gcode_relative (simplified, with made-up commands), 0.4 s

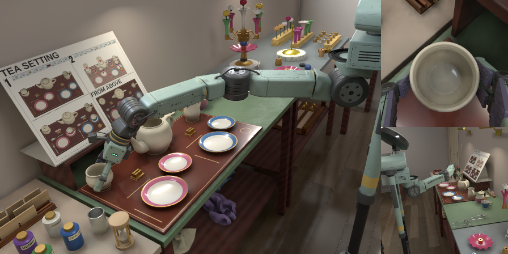R 821 581 45, 43 38 -82, 66 -75 0, 80. Base. Camera 120 1090 643, 49 -72 -49, -85 -51 -9

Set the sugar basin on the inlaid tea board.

G91 G1 X0.0 Y0.3 Z-4.6 A-0.1 B0.0 C-0.5 S95.5
